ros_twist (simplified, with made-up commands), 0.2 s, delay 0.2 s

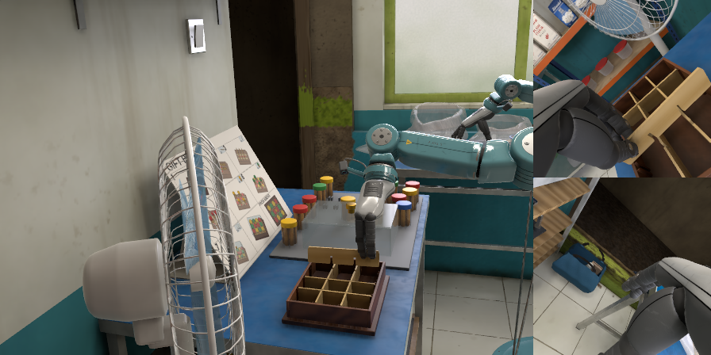R 316 -332 869, -6 0 -100, 100 0 -6, 96, tips 15 -12 123, 21 106 124, 4 106 125. L 452 600 872, -1 9 -100, 8 -99 -9, 0, tips 15 -41 124, 21 -54 125, 4 -53 125. Base. Camera 222 1514 1300, 41 -87 -28, -91 -41 -6

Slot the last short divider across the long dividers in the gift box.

right_twist: {linear: {x: 0.000, y: 0.000, z: 0.000}, angular: {x: 0.00, y: 0.00, z: 0.00}}
right_gripper: {position: 0.096}
right_thumb: {thumb_x: 0.000, thumb_y: 0.000, thumb_z: 0.000}
right_index: {index_x: 0.000, index_y: 0.000, index_z: 0.000}
right_middle: {middle_x: 0.000, middle_y: 0.000, middle_z: 0.000}
left_twist: {linear: {x: -0.001, y: -0.003, z: -0.023}, angular: {x: 0.03, y: -0.01, z: -0.19}}
left_gripper: {position: 0.000}
left_thumb: {thumb_x: 0.000, thumb_y: 0.000, thumb_z: 0.000}
left_index: {index_x: 0.000, index_y: 0.000, index_z: 0.000}
left_middle: {middle_x: 0.000, middle_y: 0.000, middle_z: 0.000}
cmd_vel: {linear: {x: 0.000, y: 0.000}, angular: {z: 0.00}}
